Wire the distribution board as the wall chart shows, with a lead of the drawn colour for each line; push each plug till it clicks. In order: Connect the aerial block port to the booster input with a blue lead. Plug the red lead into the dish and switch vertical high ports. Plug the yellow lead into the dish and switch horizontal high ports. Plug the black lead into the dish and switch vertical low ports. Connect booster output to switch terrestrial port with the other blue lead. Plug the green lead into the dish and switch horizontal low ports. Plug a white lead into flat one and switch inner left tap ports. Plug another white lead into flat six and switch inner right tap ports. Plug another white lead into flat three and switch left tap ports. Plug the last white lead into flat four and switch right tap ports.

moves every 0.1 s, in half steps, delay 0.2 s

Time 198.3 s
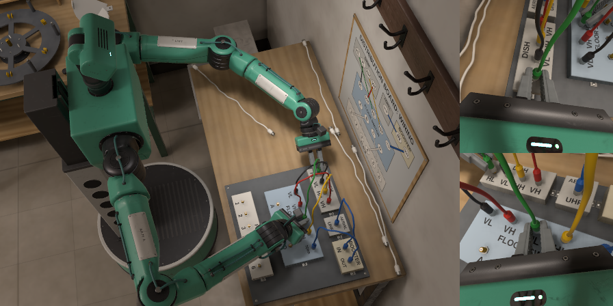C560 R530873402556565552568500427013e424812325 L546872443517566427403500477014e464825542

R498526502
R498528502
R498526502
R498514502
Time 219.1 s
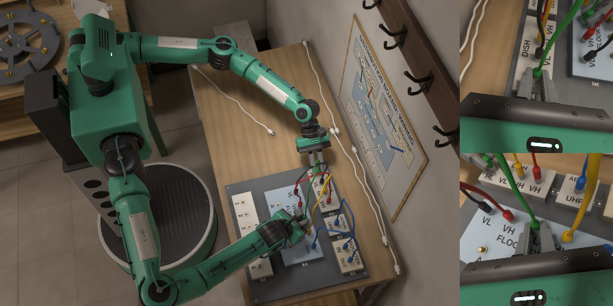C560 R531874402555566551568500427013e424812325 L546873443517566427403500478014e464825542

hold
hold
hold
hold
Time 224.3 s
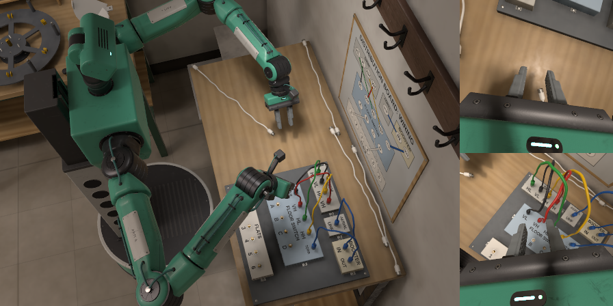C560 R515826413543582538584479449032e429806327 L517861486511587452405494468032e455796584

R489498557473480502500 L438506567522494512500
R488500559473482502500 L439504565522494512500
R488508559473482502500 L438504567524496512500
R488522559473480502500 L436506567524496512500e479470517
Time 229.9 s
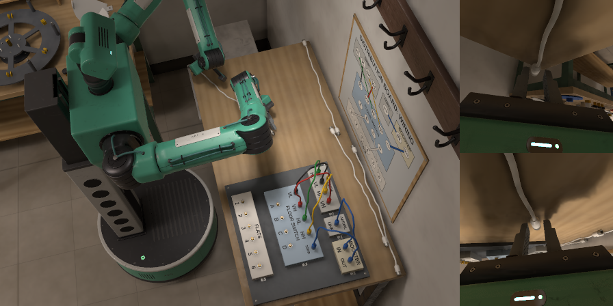C560 R506884493544575451574500567024e491799438 L430883576456575549426500433024e425789619

hold
hold
hold
hold
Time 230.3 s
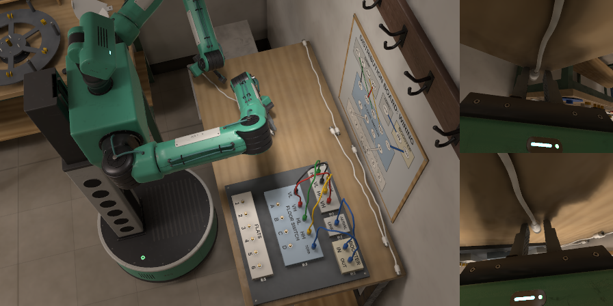C560 R506885493544575451575500567024e491800438 L430885576456575549426500433024e425792620

hold
hold
hold
hold
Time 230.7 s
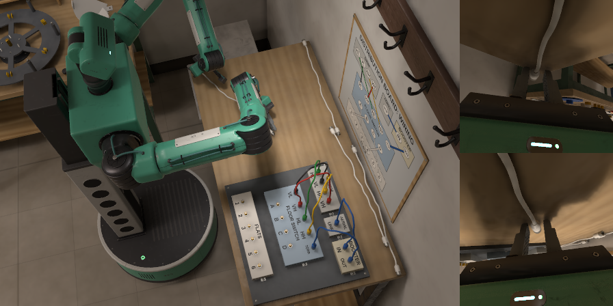C560 R506885493544575451575500567024e491800438 L430885576456575549425500433024e425792620

hold
hold
hold
hold
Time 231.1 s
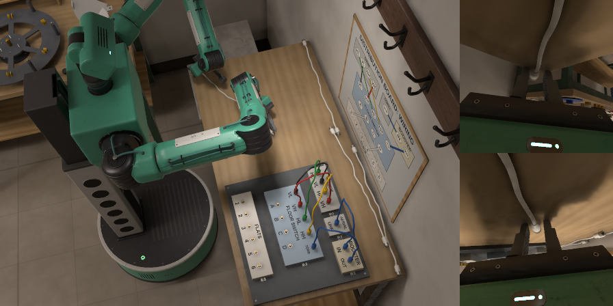C560 R506885493544575451575500567024e491800438 L430885576456575549425500433024e425792620

hold
hold
R498504498500500500476 L500498498500500500476
hold
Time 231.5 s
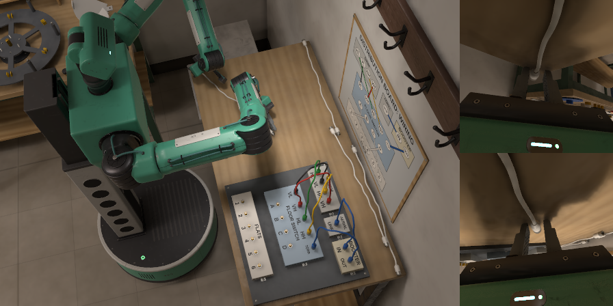C560 R506885493544575451575500567024e491800438 L430885576456575549425500433024e425792620

hold
hold
R499498496503498505500 L498492498498500498500
R499486496511500510500 L498480498491500492500
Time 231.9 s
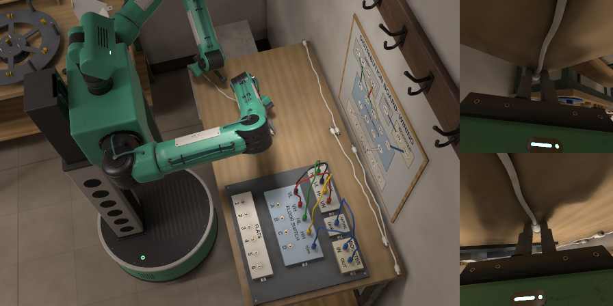C560 R506885493544575451575500567014e491800438 L431885576456575549425500433014e425792620

R499466496518500513500 L499464496484500485500
R497446493519500517500 L503448494481498483500
R498432489521500518500e500468435 L510436491481500483500
R500428486523502518500e497462422 L519432485479500480500
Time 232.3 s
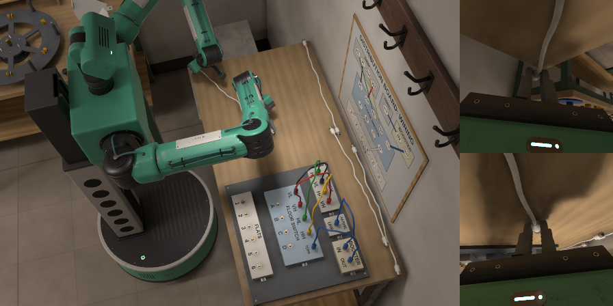C560 R506882493539581457574500567014e491798432 L431881576461581544425500433014e418789624

R500430478525502518500 L528432476477500480500
R501438472527502521500 L534438465477500478500e462480510
R502446464529502521500 L538446454475500478500e477480502
R502450454530502517500 L542452440475500478500
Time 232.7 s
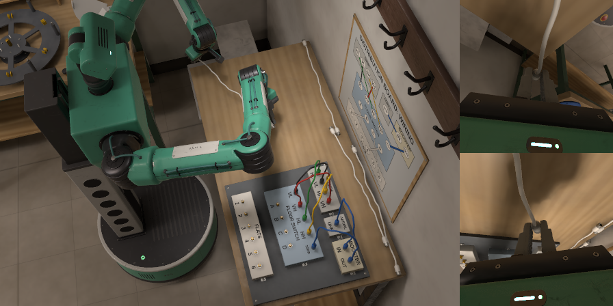C560 R506866490527592472575498566014e491791416 L435866573474592529426500433014e403784631

R501452443528504517500 L544452432475500478500
R500454437528506517500 L545454424477500480500
R500454435528506515500 L544454418477500480500e527480482
R503456434526506512500 L541456413477500480500e530478479
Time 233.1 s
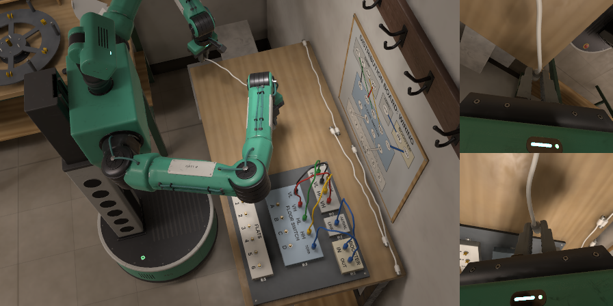C560 R507855481513599493577494564014e487790393 L445855561491599511426500433014e400780631

R503456432526508512500 L535456412479500480500e534478475
R501456429524510512500 L529456410481500483500e539478472
R501456429525510510500 L523456407481498483500e540476466
R501456429523510510500 L519456406481498483500e538474464
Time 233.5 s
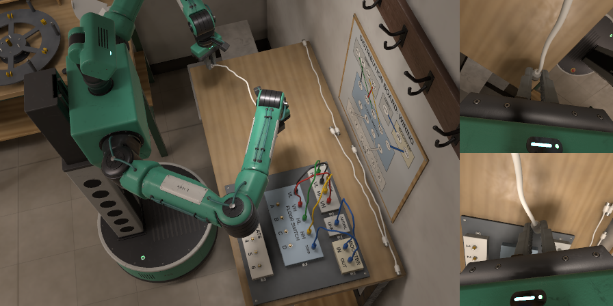C560 R507845466503599514581490558014e477793369 L454845542506600494426501433014e407775626

R502454427523512510500 L518456406481500483500e539474462
R502454427523514510500 L518456406481500483500e539474460
R501456429523514510500 L516456405481500483500e540476456
R501456429522514512500 L515456407483500483500e538474456
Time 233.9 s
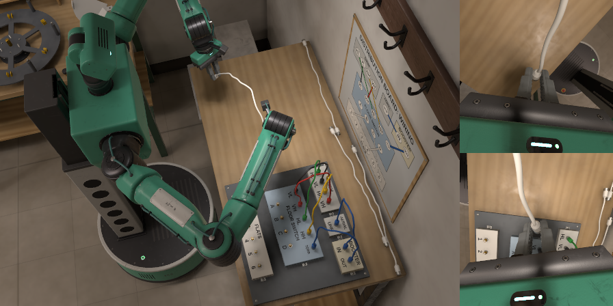C560 R508835450497595532586486549014e465797352 L459835521519596480426501433014e416768617

R501460429520514511500 L517460410482500485500e538476452
R501468429521516509500 L517468408482500485500e541480448
R501480431521518509500 L518480406483500483500e544484442
R500492435520518511500 L518492404483500483500e547486435
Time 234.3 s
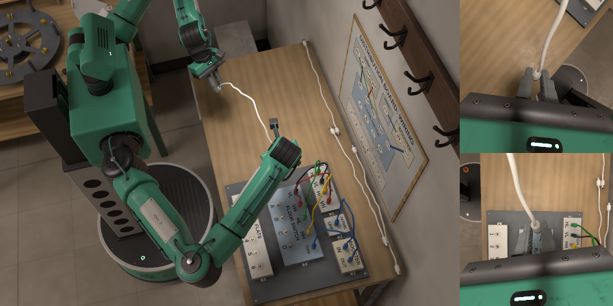C560 R509826434494587548592486536014e452800340 L463826500530590468426501432014e425762606

R500502441518516511500 L516502403482500485500e550492429
R500506449515516509500 L516508403484500487500e551498423
R501508458513516508500 L518508404488500488500e552504417
R500508462513516508500 L518508404488500488500e551508413
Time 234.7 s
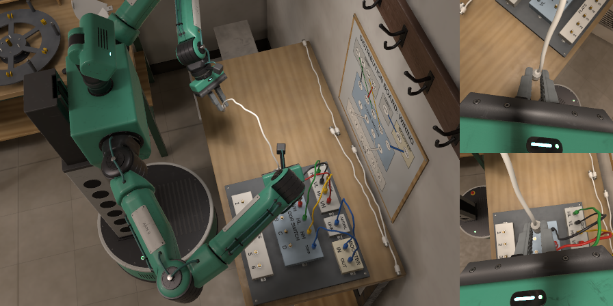C560 R510824419495578562597489522014e439804332 L468824478540581457427500432014e435758591

R498510465511514508500 L518510404487500490500e549516413
R497510471509512508500 L518512404489500490500e545520410
R499510480509512506500 L518512404491500492500e540522407
R498510486507512505500 L518512404493500493500e534524406
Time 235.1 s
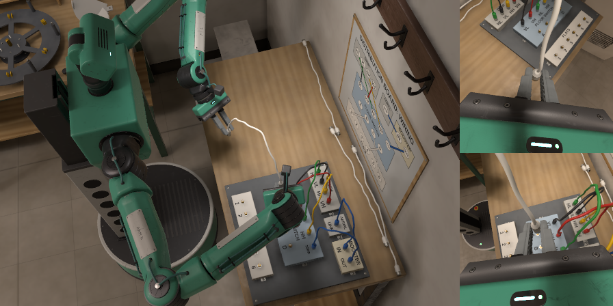C560 R511826409498571570599494509014e431807328 L472826455546573450426500432014e446759572

R498512489505510505500 L518512404495500493500e528526405
R497514491504508503500 L517516408495498495500e523528409
R497524495504506503500 L515526419495498495500
R496546497502506502500 L510546441
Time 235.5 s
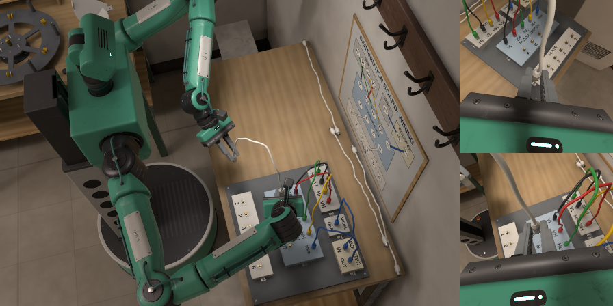C560 R511829405501567574600498500014e427808326 L476829433550568446426500433014e453763551

R498568500 L507566467498500498500
R498584502 L504584488e523560471
R497594504 L500596500e522564479
R496596501 L497596504e521570485
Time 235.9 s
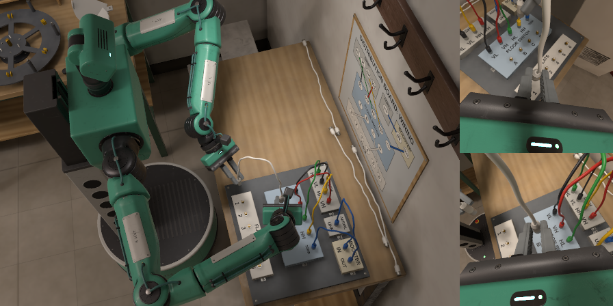C560 R511840404503566575600500496014e424810325 L479839419551566445427500432014e458773537

R496586499 L497586504e516566486
R498568500 L496568501e512552490
R498546502 L496544501e508538491
R496520501 L497520504e503516494
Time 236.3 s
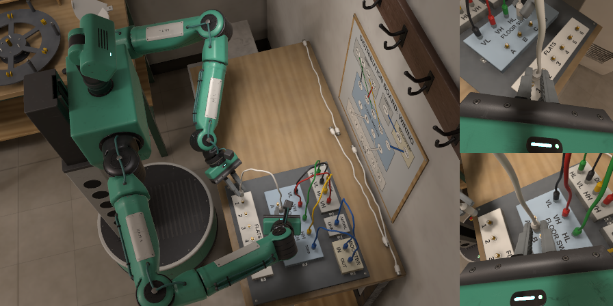C560 R511861404503566575600500496014e424811325 L480860418551566445427500432014e462787533

hold
hold
hold
hold
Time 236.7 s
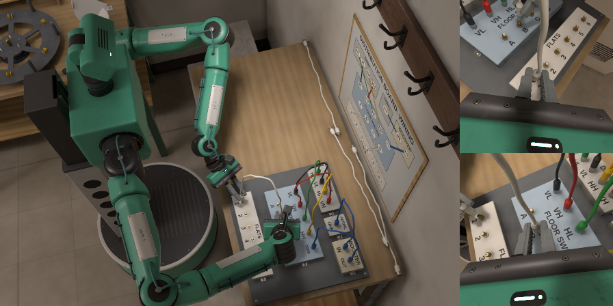C560 R511867404503566575600500496014e425812325 L479867419551566445427500432014e463792532

hold
R497496506 L497496504
R497496508 L497496506
hold
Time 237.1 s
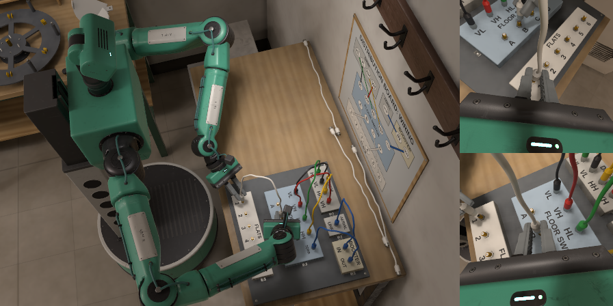C560 R511867404503566575600500496014e425812326 L479867419551566445427500432014e463792532

hold
hold
hold
hold
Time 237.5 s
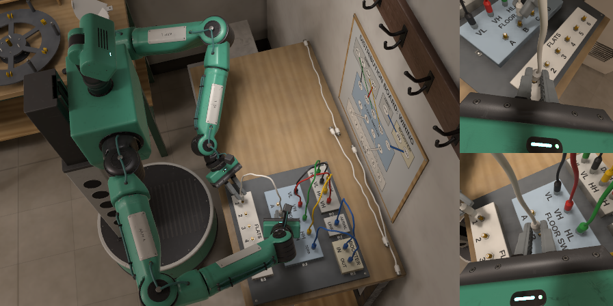C560 R511867405503566575600500496014e425812326 L479866419551566445427500432014e463791533

hold
hold
hold
hold
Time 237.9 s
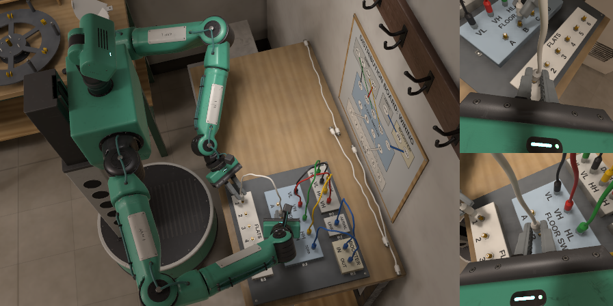C560 R511867405503566575600500496014e425812326 L479866419551566445427500432014e463791533

hold
hold
hold
hold
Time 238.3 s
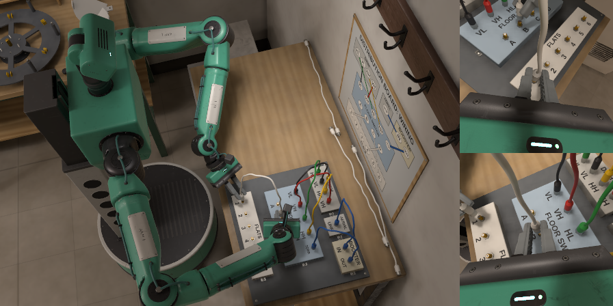C560 R511867405503566575600500496014e425812326 L479866419551566445427500432014e463791533

hold
hold
hold
hold
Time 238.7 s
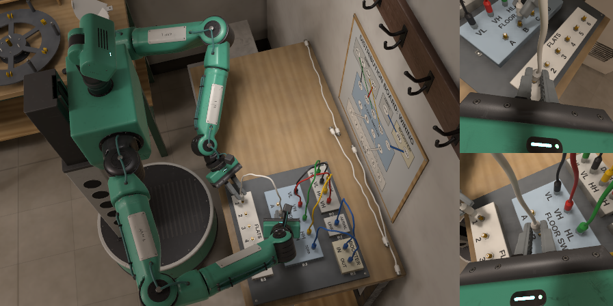C560 R511867405503566575600500496014e425812326 L479866419551566445427500432014e463791533

hold
hold
hold
hold
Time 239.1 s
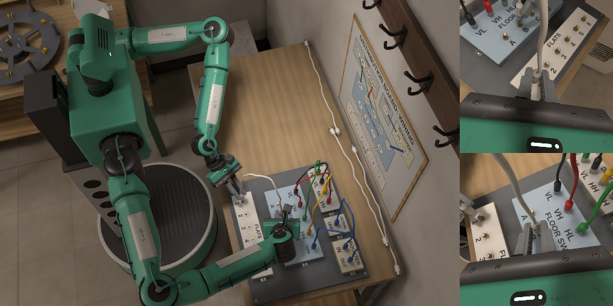C560 R511867405503566575600500496014e425812326 L479866419551566445427500432014e463791533

hold
hold
hold
hold
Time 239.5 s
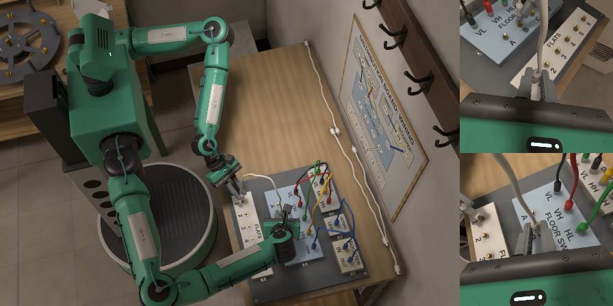C560 R511867405503566575600500496014e425812326 L479866419551566445427500432014e463791533

hold
hold
hold
hold
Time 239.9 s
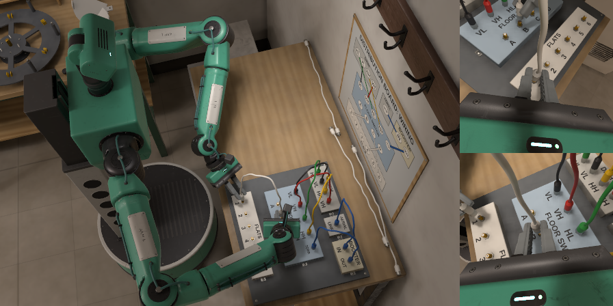C560 R511867405503566575600500496014e425812326 L479866419551566445427500432014e463791533

hold
hold
hold
hold
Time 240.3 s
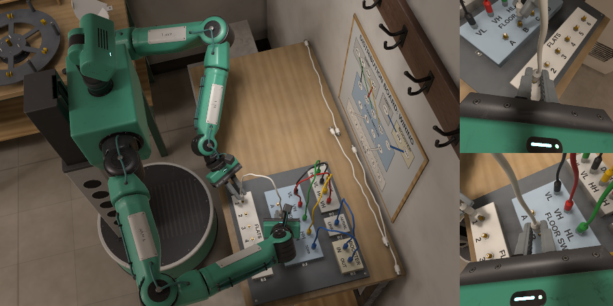C560 R511867405503566575600500496014e425812326 L479866419551566445427500432014e463791533

hold
hold
hold
hold
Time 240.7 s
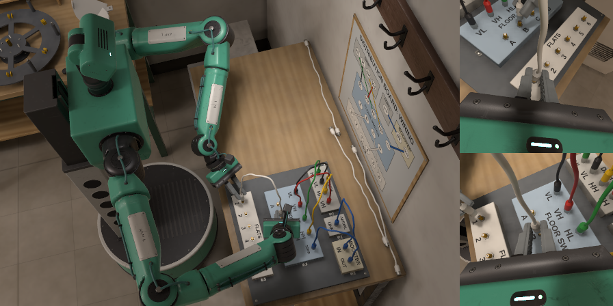C560 R511867405503566575600500496014e425812326 L479866419551566445427500432014e463791533

R502500500 L498502500
R506504499 L498504500
L498502500
hold
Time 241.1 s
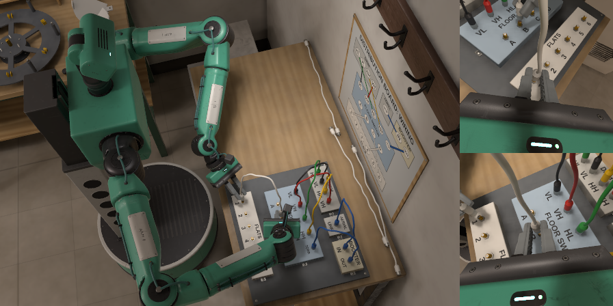C560 R511867404503566575600500496014e426812326 L479867419551566445427500432014e463792533

L496498501
hold
hold
hold
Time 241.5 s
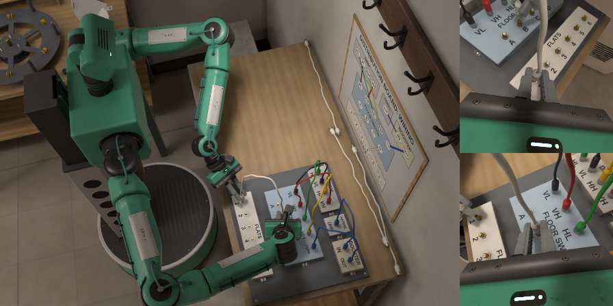C560 R512868404503566575600500496014e426812326 L479867419551566445427500432014e463792532

hold
hold
hold
hold
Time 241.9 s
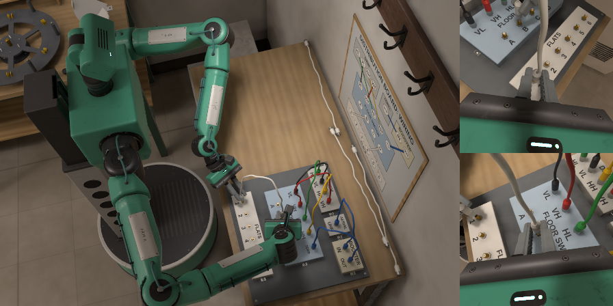C560 R512868404503566575600500496014e426812326 L479867419551566445427500432014e463792532

hold
hold
hold
hold
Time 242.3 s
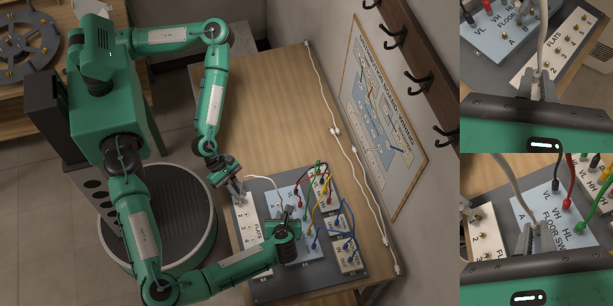C560 R512868404503566575600500496014e426812326 L479867419551566445427500432014e463792532

hold
hold
hold
hold
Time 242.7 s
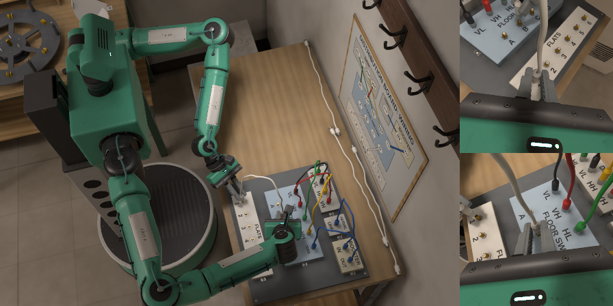C560 R512868404503566575600500496014e426812326 L479867419551566445427500432014e463792532

hold
hold
hold
hold
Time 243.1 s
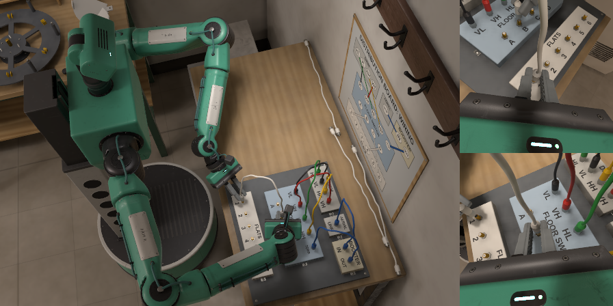C560 R512868404503566575600500496014e426812326 L479867419551566445427500432014e463792532

hold
hold
hold
hold
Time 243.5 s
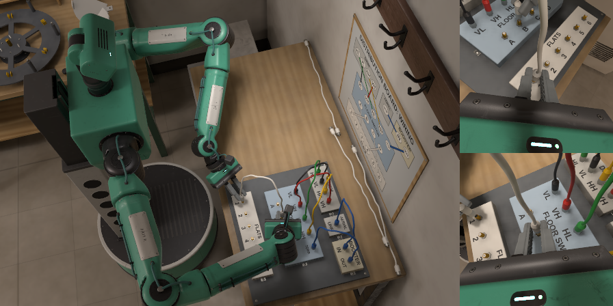C560 R512868404503566575600500496014e426812326 L479867419551566445427500432014e463792532

hold
hold
hold
hold
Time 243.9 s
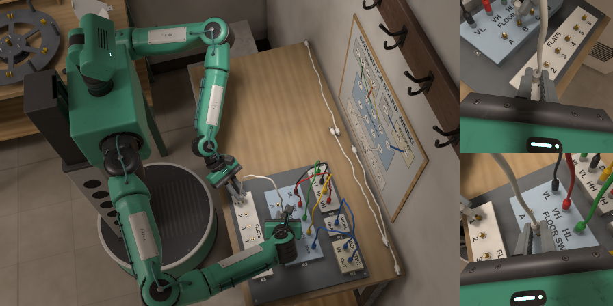C560 R512868404503566575600500496014e426812326 L479867419551566445427500432014e463792532

hold
hold
hold
hold
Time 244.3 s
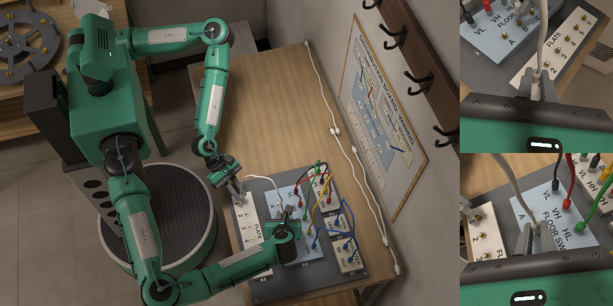C560 R512868404503566575600500496014e426812326 L479867419551566445427500432014e463792532

hold
hold
hold
hold
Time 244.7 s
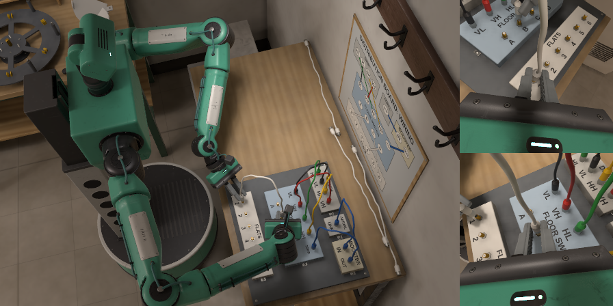C560 R512868404503566575600500496014e426812326 L479867419551566445427500432014e463792532

R498504500 L498504502
R498510500 L498510502
R498512502 L498512502
R498512502 L498510502
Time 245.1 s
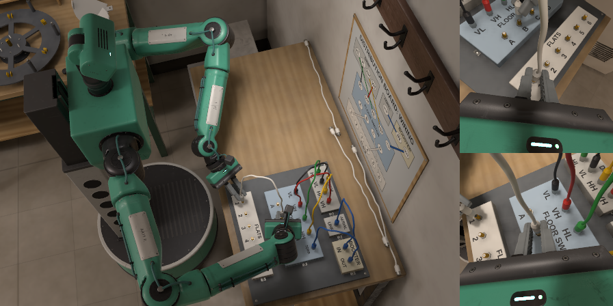C560 R512868404503566575600500496014e427812326 L479868419551566445427500432014e463793532

R498510502 L496510501
R498508502 L496508501
R498506502500500500500 L498508502
hold
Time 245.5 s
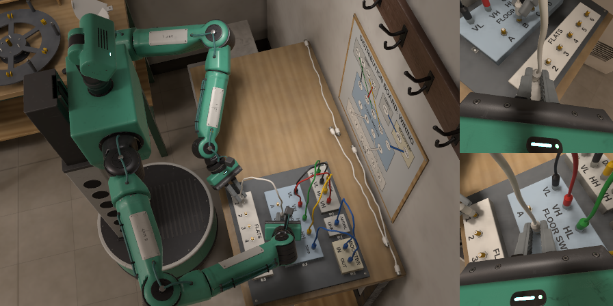C560 R512871404503566575600500496014e427812326 L479870419552565445427500432014e464795532

hold
hold
hold
hold
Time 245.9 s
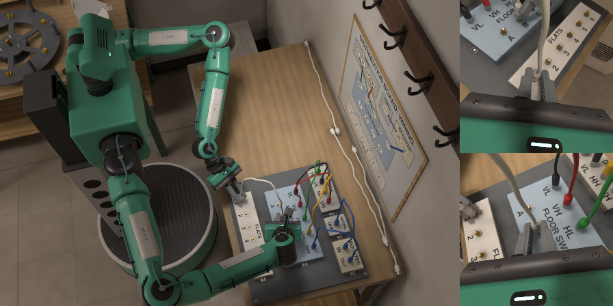C560 R512872404503565576600500496014e427812326 L479871419552565445427500432014e464796532

hold
hold
hold
L498508502
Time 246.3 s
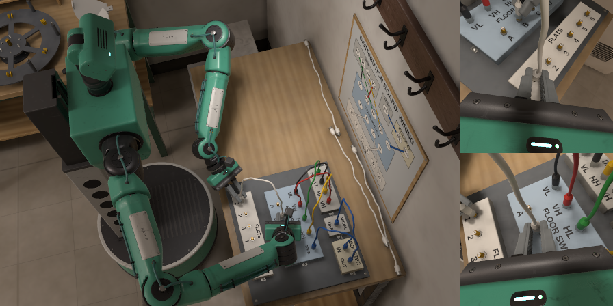C560 R512872404503565576600500496014e427812326 L479871419552565445427500432014e464796532

R498504502 L498514502
R498508502 L498518502
R498514502 L498522502
R498518502 L498524502
